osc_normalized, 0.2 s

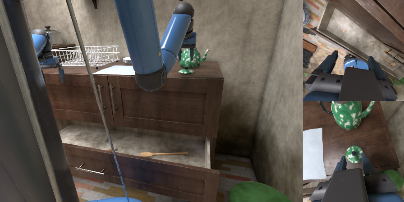R 456 -487 892, 51 -24 -83, -42 -91 0, 48. L 574 215 790, 4 -1 -100, -1 -100 1, 94. Base. Camera -373 -218 1010, 92 -10 -38, -12 -99 -4

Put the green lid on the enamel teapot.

[0.037, -0.016, -0.078, 0.001, 0.005, 0.000, 0.06, 0.000, 0.000, 0.000, 0.000, 0.000, 0.000, -1.00, 0.000, 0.000, 0.000]
